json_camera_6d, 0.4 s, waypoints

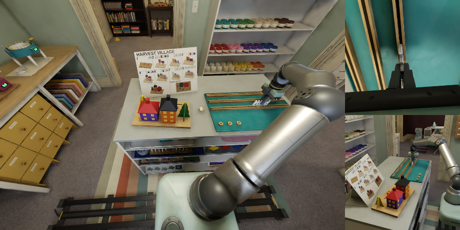R 576 -83 740, 0 62 79, 6 78 -62, 5. Base. Head -2 51. Camera 590, 0 -62 -78
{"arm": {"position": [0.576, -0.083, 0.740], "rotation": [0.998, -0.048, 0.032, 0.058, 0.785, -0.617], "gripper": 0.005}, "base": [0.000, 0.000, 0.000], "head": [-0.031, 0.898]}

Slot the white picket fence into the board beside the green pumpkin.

{"arm": {"position": [0.506, -0.105, 0.717], "rotation": [0.999, -0.035, 0.027, 0.045, 0.785, -0.618], "gripper": 0.000}, "base": [0.000, 0.000, 0.000], "head": [-0.032, 0.898]}
